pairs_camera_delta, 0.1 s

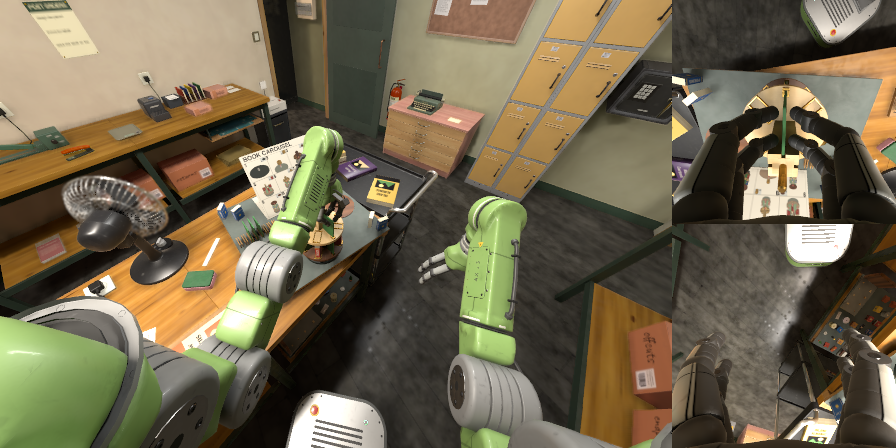R 319 156 635, 0 67 74, -98 -13 12, 126, tips 18 -74 147, 18 74 147, -18 74 147, -18 -74 147. L -26 -21 720, 2 65 76, -78 49 -40, 11, tips 19 13 146, 18 -14 146, -18 -14 146, -18 14 146. Base. Head 10 48. Camera 792, 0 -67 -75

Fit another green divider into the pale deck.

R: position x=+0 y=+0 z=+0 | L: position x=+0 y=-9 z=-11 rotation rx=+0.2 ry=+0.2 rz=+0.2 grip=+1 thumb thumb_x=+0 thumb_y=-1 thumb_z=+0 index index_x=+0 index_y=+0 index_z=+0 middle middle_x=+0 middle_y=+0 middle_z=+0 ring ring_x=+0 ring_y=+0 ring_z=+0 | base forward=+0 left=+0 turn_left=+0.0
